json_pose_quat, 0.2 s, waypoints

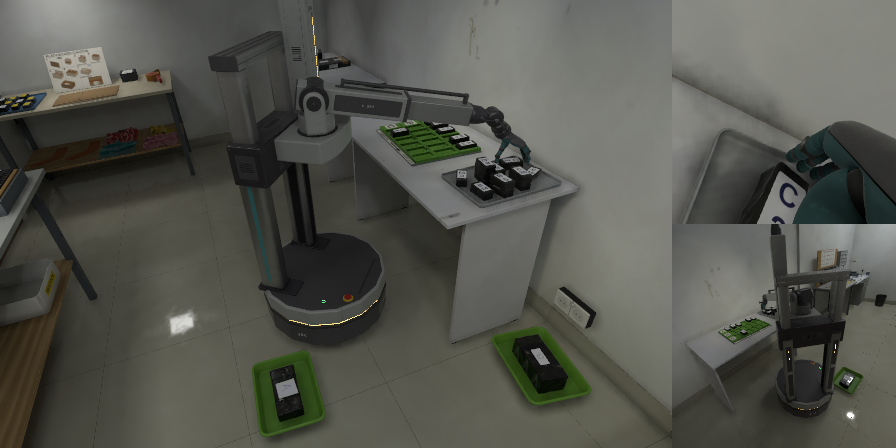R 788 324 768, 0 0 -100, 93 36 0, 93, tips 15 -12 121, 21 105 118, 4 107 122, -13 107 119, -29 103 98. Base. Camera 701 -1399 1587, -33 75 -57, 93 35 -8
{"arm": {"position": [0.788, 0.324, 0.768], "rotation": [0.001, -0.564, -0.826, 0.002], "gripper": 0.093, "thumb": [0.015, -0.012, 0.121], "index": [0.021, 0.105, 0.118], "middle": [0.004, 0.107, 0.122], "ring": [-0.013, 0.107, 0.119], "little": [-0.029, 0.103, 0.098]}, "base": [0.000, 0.000, 0.000]}

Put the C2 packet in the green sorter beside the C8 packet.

{"arm": {"position": [0.788, 0.324, 0.764], "rotation": [0.001, -0.564, -0.826, 0.001], "thumb": [0.015, -0.011, 0.121]}}
